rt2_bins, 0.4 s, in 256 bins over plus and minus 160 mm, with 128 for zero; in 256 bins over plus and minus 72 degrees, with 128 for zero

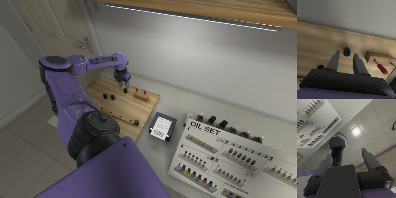R 310 -279 1242, 0 0 -100, 0 -100 0, 94. L 342 662 924, 0 0 -100, 47 -88 0, 42. Base. Head 53 50. Camera 96 62 1536, 39 51 -77, 80 -60 0

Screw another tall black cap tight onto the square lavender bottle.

0 128 128 128 128 128 128 0 128 126 106 128 128 128 140 128 128 128 128 128
